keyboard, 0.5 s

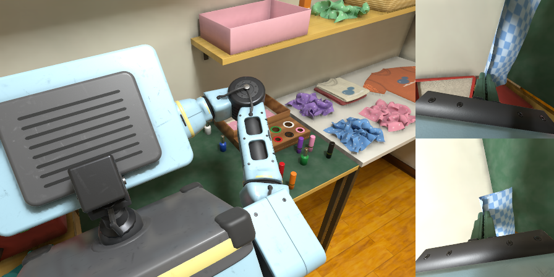R -289 540 680, -36 57 74, 25 82 -51, 2. L -442 539 605, -36 57 74, 25 82 -51, 2. Base. Camera 762, -4 63 78, 100 7 0

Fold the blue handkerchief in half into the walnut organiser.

R> x2 B -1 -25 0.0
